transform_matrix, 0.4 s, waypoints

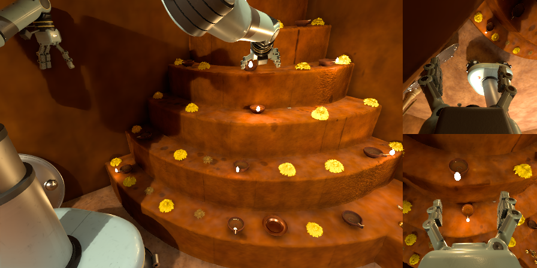R 638 -559 529, 82 0 -57, 8 -99 12, 104. L 508 241 542, -2 0 -100, 0 -100 0, 104. Camera -237 -541 692, 85 22 -47, 23 -97 -5
right matrix: 0.568 0.081 0.819 0.638 0.143 -0.990 -0.002 -0.559 0.810 0.118 -0.574 0.529; gripper: 0.104
left matrix: 1.000 0.000 -0.015 0.508 0.000 -1.000 0.000 0.241 -0.015 0.000 -1.000 0.542; gripper: 0.104

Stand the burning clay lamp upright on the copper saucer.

right matrix: 0.567 0.081 0.820 0.636 0.144 -0.990 -0.002 -0.559 0.811 0.119 -0.572 0.433
left matrix: 0.996 0.000 -0.093 0.492 0.000 -1.000 0.004 0.241 -0.093 -0.004 -0.996 0.410
